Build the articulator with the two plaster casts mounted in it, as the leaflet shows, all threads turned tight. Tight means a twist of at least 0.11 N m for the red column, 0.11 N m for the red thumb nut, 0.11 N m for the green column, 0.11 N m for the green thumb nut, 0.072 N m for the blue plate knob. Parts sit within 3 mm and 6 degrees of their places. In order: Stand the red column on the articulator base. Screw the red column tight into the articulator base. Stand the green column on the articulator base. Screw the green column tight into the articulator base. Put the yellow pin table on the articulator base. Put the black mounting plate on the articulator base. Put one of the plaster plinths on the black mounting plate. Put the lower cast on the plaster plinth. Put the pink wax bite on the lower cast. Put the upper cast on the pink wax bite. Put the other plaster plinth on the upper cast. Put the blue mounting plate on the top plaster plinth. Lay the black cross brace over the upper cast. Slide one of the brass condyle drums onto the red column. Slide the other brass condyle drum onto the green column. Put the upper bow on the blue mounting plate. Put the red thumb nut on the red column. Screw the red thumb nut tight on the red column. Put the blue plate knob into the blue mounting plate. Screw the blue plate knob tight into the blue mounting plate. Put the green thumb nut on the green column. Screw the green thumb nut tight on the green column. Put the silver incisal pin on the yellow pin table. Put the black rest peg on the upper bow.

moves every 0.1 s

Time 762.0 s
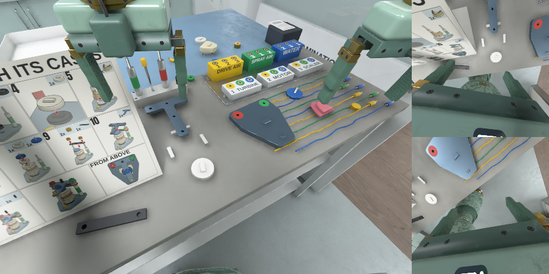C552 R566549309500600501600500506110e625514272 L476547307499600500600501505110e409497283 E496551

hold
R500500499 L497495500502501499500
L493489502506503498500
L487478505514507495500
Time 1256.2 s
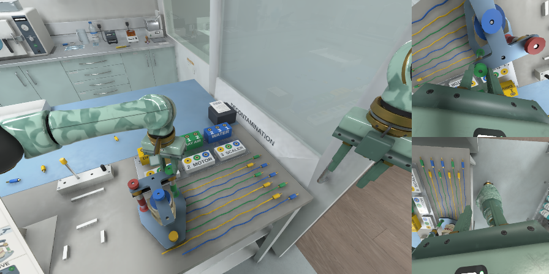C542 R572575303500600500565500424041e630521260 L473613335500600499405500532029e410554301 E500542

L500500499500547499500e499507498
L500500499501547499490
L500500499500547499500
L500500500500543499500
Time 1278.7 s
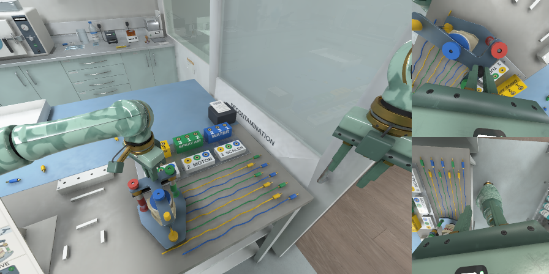C542 R572574303500600500565500424041e631521260 L461612328500600500421500561013e398557293 E500542

hold
hold
hold
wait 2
L500490500
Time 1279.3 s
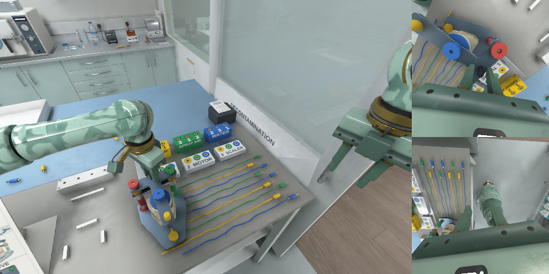C542 R572574303500600499565500424041e630521260 L461612328500600500421500561028e398557294 E500542

L498479498500500500503
L492467487
L484460475
L479464467
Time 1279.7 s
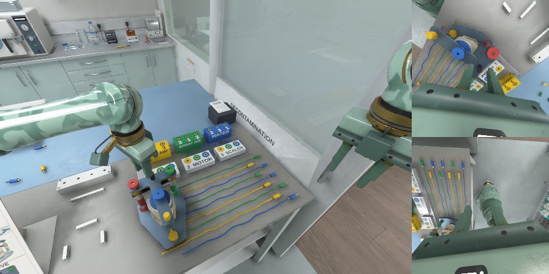C542 R572575303500600499565500424041e630521260 L457599322500600500421500561031e392549291 E500542

L478473465
L483482473
L489489483
L495495492
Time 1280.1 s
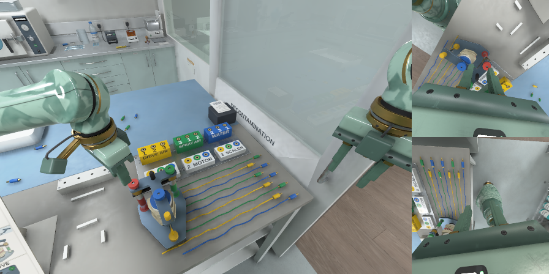C542 R572574303500600499565500424041e631521260 L450590311500600500421500561031e384542284 E500542

hold
hold
hold
hold
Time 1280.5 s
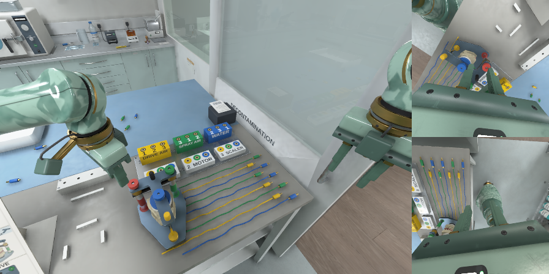C542 R572574303500600499565500424041e631521260 L449590310500600500421500561031e383542283 E500542

hold
hold
hold
hold
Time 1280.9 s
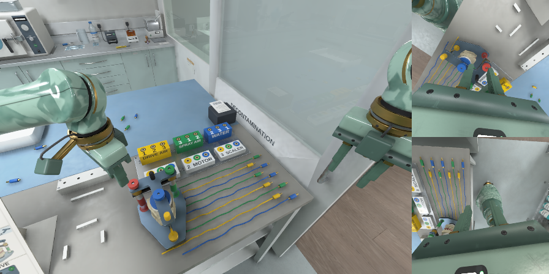C542 R572574303500600500565500424041e630521260 L449590310500600500421500561031e383542283 E500542

done
